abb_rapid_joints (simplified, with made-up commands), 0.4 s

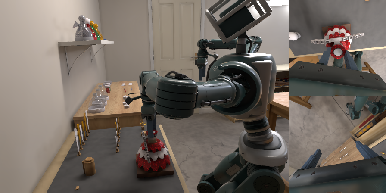R joints 42 119 -24 130 -60 91 -156, 248 -397 1068, 0 0 -100, 0 100 0, 110. L joints 119 72 -114 133 -80 87 69, 322 270 967, -1 -1 -100, 18 -98 1, 42. Torso joints 363. Base. Camera 25 931 1306, 42 -87 -26, -90 -42 -5
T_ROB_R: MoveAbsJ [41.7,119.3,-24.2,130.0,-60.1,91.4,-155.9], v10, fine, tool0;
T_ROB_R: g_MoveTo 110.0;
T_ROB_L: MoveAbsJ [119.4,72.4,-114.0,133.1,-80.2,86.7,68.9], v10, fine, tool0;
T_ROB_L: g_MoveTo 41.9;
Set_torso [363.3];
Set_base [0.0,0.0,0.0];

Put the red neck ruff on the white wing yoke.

T_ROB_R: MoveAbsJ [41.6,119.2,-24.1,130.0,-60.1,91.5,-155.8], v10, fine, tool0;
T_ROB_L: MoveAbsJ [118.2,72.5,-114.6,133.2,-81.7,85.7,68.9], v30, fine, tool0;
T_ROB_L: g_MoveTo 36.3;
Set_base [0.0,-0.2,0.0];
